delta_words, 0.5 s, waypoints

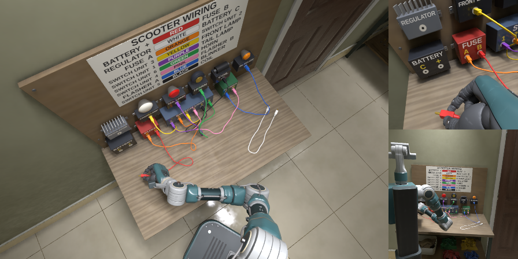R -219 1047 159, -73 68 -9, 1 14 99, 0, tips 16 38 124, 17 58 126, 7 45 63, -10 43 56, -22 42 51. Base. Camera 1127, 0 94 34, 100 0 0

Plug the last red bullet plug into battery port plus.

R left 33 down 11 away 54 tipnear 4 cw 35 tipleft 1t504526488i504473487r500500500l500500500 B500500500
